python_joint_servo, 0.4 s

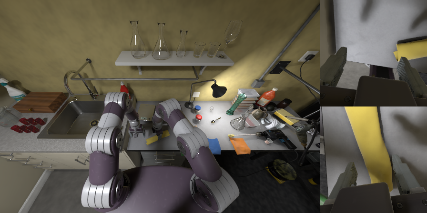R joints -28 67 4 88 -1 22 -83, 449 18 863, 0 -1 -100, 93 37 0, 65. L joints -1 49 24 92 1 21 1, 428 179 888, -10 -1 -99, 1 -100 0, 92. Torso joints 820. Base. Head 0 48. Camera 22 1 1694, 67 0 -74, 0 -100 0
right.servo_j([-0.491, 1.163, 0.072, 1.529, -0.015, 0.380, -1.448])
right.gripper.move(0.065)
left.servo_j([-0.025, 0.850, 0.416, 1.600, 0.019, 0.373, 0.014])
left.gripper.move(0.092)
torso.move(0.820)
base.move(0.000, 0.000, 0.000)
head.move(-0.002, 0.838)

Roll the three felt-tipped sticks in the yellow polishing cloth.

right.servo_j([-0.497, 1.164, 0.073, 1.528, -0.011, 0.380, -1.448])
